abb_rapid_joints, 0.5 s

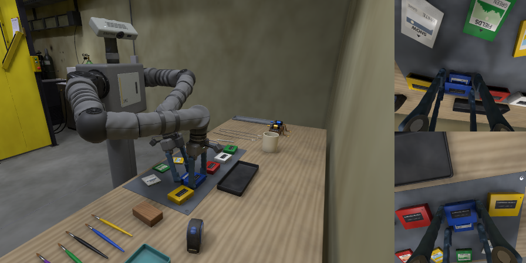R joints 74 46 -82 95 -135 107 29, 547 -250 22, -1 0 -100, -23 -97 0, 77. L joints 94 -19 -112 76 -125 79 -115, 478 -234 24, 33 -7 -94, 23 97 0, 75. Camera 758 -945 471, -28 90 -33, 96 29 0
T_ROB_R: MoveAbsJ [73.8,45.6,-81.8,95.5,-135.4,106.7,28.6], vmax, fine, tool0;
T_ROB_R: g_MoveTo 76.8;
T_ROB_L: MoveAbsJ [93.6,-18.5,-111.6,76.3,-124.7,78.9,-114.8], vmax, fine, tool0;
T_ROB_L: g_MoveTo 75.0;

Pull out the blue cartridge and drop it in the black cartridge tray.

T_ROB_R: MoveAbsJ [73.4,45.9,-81.4,95.7,-135.2,106.2,28.7], vmax, fine, tool0;
T_ROB_R: g_MoveTo 67.5;
T_ROB_L: MoveAbsJ [93.5,-18.5,-111.7,76.4,-124.7,78.7,-115.1], vmax, fine, tool0;
T_ROB_L: g_MoveTo 45.5;
